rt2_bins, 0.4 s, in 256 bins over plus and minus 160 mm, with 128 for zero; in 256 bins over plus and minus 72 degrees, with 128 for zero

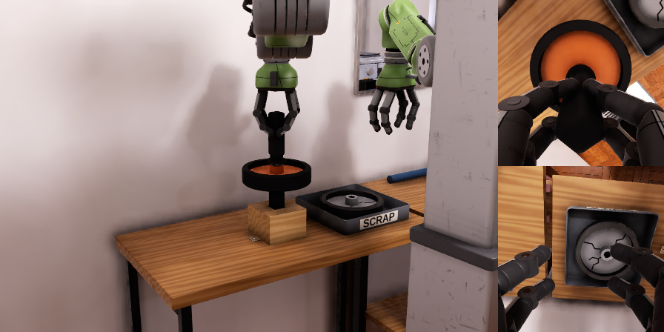R 460 -428 969, 0 0 -100, -1 100 0, 55, tips 18 -35 147, 18 36 147, -18 35 147, -18 -35 147. L 546 -136 986, 1 0 -100, -72 -69 0, 2, tips 18 9 146, 18 -10 146, -18 -10 146, -18 9 145. Base. Camera -495 673 1274, 79 -55 -27, -58 -82 -2

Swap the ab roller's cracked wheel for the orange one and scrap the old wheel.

0 128 128 128 128 128 128 144 128 128 128 128 128 128 128 128 128 128 128 128 128 128 128 128 128 90 255 128 128 128 128 128 128 128 128 128 128 128 128 128 128 128
